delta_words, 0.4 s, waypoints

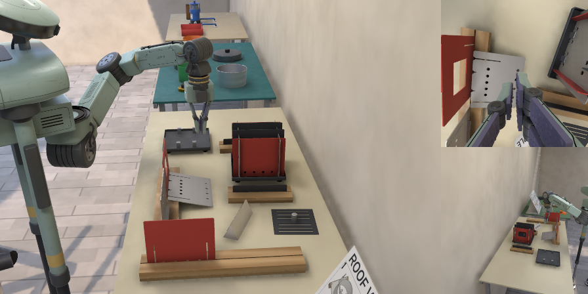R -76 603 1357, -1 100 -1, 97 1 24, 4. Base. Camera 805, -1 45 90, 100 2 0

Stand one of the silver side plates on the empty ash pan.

R left 17 down 121 near 90 tipnear 2 cw 9 tipleft 12 open 36
